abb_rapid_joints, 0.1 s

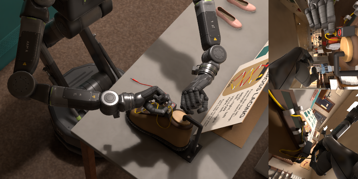R joints 52 49 -65 95 -24 13 4, 589 -116 223, 95 30 -13, -29 95 5, 0, tips 16 38 106, 19 52 108, 6 45 63, -10 43 56, -22 42 51. L joints 95 6 -122 47 40 34 9, 688 -102 284, 76 -50 -43, 39 87 -31, 5, tips 18 -32 106, 18 -62 108, 6 -43 74, -9 -40 66, -21 -39 60. Torso joints 327. Base. Camera 1059 -810 1591, -38 40 -84, 69 72 3
T_ROB_R: MoveAbsJ [52.0,48.8,-65.4,94.6,-23.7,13.3,4.5], vmax, fine, tool0;
T_ROB_R: g_MoveTo 0.0;
T_ROB_R: Set_thumb [16.0,38.0,105.5];
T_ROB_R: Set_index [19.1,52.0,107.9];
T_ROB_R: Set_middle [6.5,45.3,62.6];
T_ROB_R: Set_ring [-9.7,42.8,56.0];
T_ROB_R: Set_little [-21.9,41.6,50.9];
T_ROB_L: MoveAbsJ [95.4,5.7,-122.5,46.7,39.9,33.6,8.9], vmax, fine, tool0;
T_ROB_L: g_MoveTo 5.5;
T_ROB_L: Set_thumb [17.6,-31.9,106.2];
T_ROB_L: Set_index [18.3,-61.6,107.6];
T_ROB_L: Set_middle [5.9,-43.1,74.2];
T_ROB_L: Set_ring [-9.5,-40.3,65.7];
T_ROB_L: Set_little [-21.4,-38.8,59.5];
Set_torso [326.9];
Set_base [0.0,0.0,0.0];

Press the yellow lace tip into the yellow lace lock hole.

T_ROB_R: MoveAbsJ [52.2,48.9,-65.6,94.9,-23.7,13.1,4.6], vmax, fine, tool0;
T_ROB_R: Set_thumb [21.3,56.5,92.8];
T_ROB_R: Set_index [23.5,34.9,94.1];
T_ROB_R: Set_middle [6.4,44.6,62.4];
T_ROB_R: Set_ring [-10.0,43.5,55.4];
T_ROB_R: Set_little [-22.2,41.5,51.0];
T_ROB_L: MoveAbsJ [95.5,5.8,-122.4,46.9,39.9,33.6,8.8], vmax, fine, tool0;
T_ROB_L: g_MoveTo 5.8;
T_ROB_L: Set_thumb [17.6,-31.8,106.1];
T_ROB_L: Set_index [18.2,-61.3,107.5];
T_ROB_L: Set_middle [5.8,-43.4,73.8];
T_ROB_L: Set_ring [-9.5,-40.1,65.2];
T_ROB_L: Set_little [-21.2,-38.8,59.5];
